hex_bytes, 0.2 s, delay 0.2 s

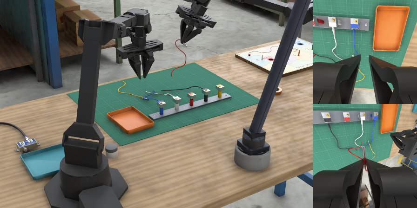R 87 606 1663, -47 88 0, -78 -42 -47, 4. L -53 691 1565, 0 100 1, -85 1 -52, 15. Camera 818, 0 45 89, 100 1 0

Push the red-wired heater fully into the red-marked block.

6F07E779178476581FFFF800800800800800800C44
